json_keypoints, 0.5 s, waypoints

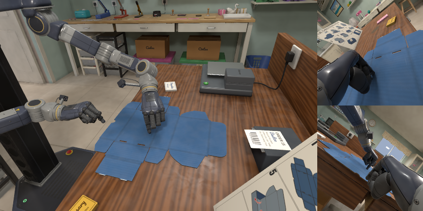R 444 -30 24, 71 16 -69, 67 15 73, 0, tips 21 44 81, 17 47 124, 6 43 74, -10 40 66, -22 39 59. L 640 -28 14, 12 -26 -96, -39 87 -29, 0, tips 21 -44 80, 18 -45 123, 6 -44 74, -10 -40 66, -22 -39 59. Base. Camera 832 -502 448, -26 80 -54, 96 28 -4
{"right": {"points": [359.5, -49.4, 107.1, 437.6, -31.8, 17.2, 451.1, -28.9, 31.7], "thumb": [20.6, 44.5, 80.6], "index": [17.5, 47.3, 124.4], "middle": [5.8, 43.3, 74.4], "ring": [-10.2, 39.9, 66.0], "little": [-22.5, 39.1, 59.4]}, "left": {"points": [626.2, 3.2, 128.9, 636.4, -19.8, 11.1, 644.3, -37.2, 16.9], "thumb": [21.0, -43.7, 80.3], "index": [17.8, -44.6, 123.3], "middle": [6.1, -43.8, 74.1], "ring": [-10.2, -40.2, 66.4], "little": [-22.5, -39.1, 59.4]}, "base": [0.0, 0.0, 0.000]}

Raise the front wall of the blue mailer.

{"right": {"points": [363.8, -49.8, 104.8, 441.6, -32.2, 14.7, 455.1, -29.3, 29.1], "thumb": [20.5, 44.6, 80.6], "index": [17.7, 46.9, 124.2], "middle": [5.8, 43.9, 75.0], "ring": [-10.2, 39.9, 65.9], "little": [-22.4, 39.1, 59.3]}, "left": {"points": [625.4, 1.8, 105.6, 633.7, -17.7, -13.0, 641.7, -35.3, -7.8], "thumb": [21.1, -44.3, 80.1], "index": [16.8, -51.1, 125.4], "middle": [6.1, -43.8, 74.0], "ring": [-10.2, -40.2, 66.3], "little": [-22.4, -39.1, 59.3]}}
